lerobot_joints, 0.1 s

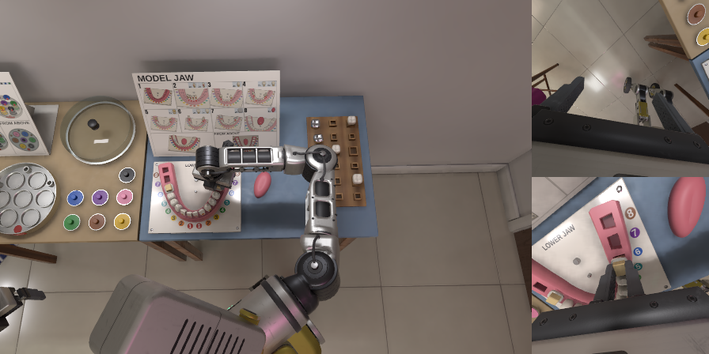R joints 69 44 -72 102 -104 96 -71, 442 -193 71, -1 0 -100, -81 -58 1, 17. L joints -24 125 26 97 121 -84 21, 414 375 259, 0 0 -100, 0 -100 0, 110. Torso joints 418. Base. Camera 60 -99 1207, 26 -19 -95, -61 -79 -1
{"right_j1.pos": 68.8, "right_j2.pos": 44.3, "right_j3.pos": -72.2, "right_j4.pos": 102.5, "right_j5.pos": -103.9, "right_j6.pos": 96.0, "right_j7.pos": -70.7, "right_grip.pos": 15, "left_j1.pos": -23.9, "left_j2.pos": 125.0, "left_j3.pos": 25.9, "left_j4.pos": 97.2, "left_j5.pos": 121.2, "left_j6.pos": -84.1, "left_j7.pos": 20.7, "left_grip.pos": 100, "t1.pos": 418.1, "forward.pos": 0.0, "left.pos": 0.0, "turn_left.pos": 0.0}

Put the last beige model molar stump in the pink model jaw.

{"right_j1.pos": 67.6, "right_j2.pos": 44.3, "right_j3.pos": -72.8, "right_j4.pos": 102.1, "right_j5.pos": -105.1, "right_j6.pos": 94.6, "right_j7.pos": -70.9, "right_grip.pos": 0, "left_j1.pos": -23.9, "left_j2.pos": 125.0, "left_j3.pos": 25.9, "left_j4.pos": 97.2, "left_j5.pos": 121.2, "left_j6.pos": -84.1, "left_j7.pos": 20.7, "left_grip.pos": 100, "t1.pos": 418.1, "forward.pos": -0.2, "left.pos": 0.0, "turn_left.pos": 0.0}
